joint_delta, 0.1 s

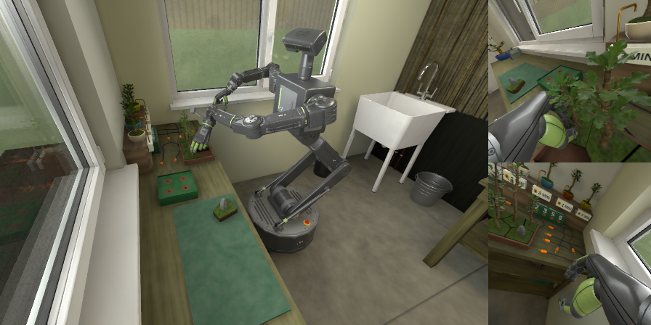R joints 89 116 -94 131 68 -50 43, 326 -446 137, 7 13 -99, 96 -29 3, 35, tips 15 22 124, 24 72 125, 6 72 126, -10 40 66, -21 39 59. L joints 74 -16 -88 53 30 -99 136, 577 -94 68, 35 -12 -93, -47 -88 -6, 4, tips 15 -35 124, 24 -58 126, 6 -50 122, -10 -43 56, -22 -41 51. Torso joints 310. Base. Camera 704 939 707, -31 -76 -58, -93 36 3

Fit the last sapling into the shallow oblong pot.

R500500500500500500500499t500500500i499500500m500499499r500500499l500500499 L498518503545500476512524t500511500i500487499m500484503r500502505l501502505 B500500500
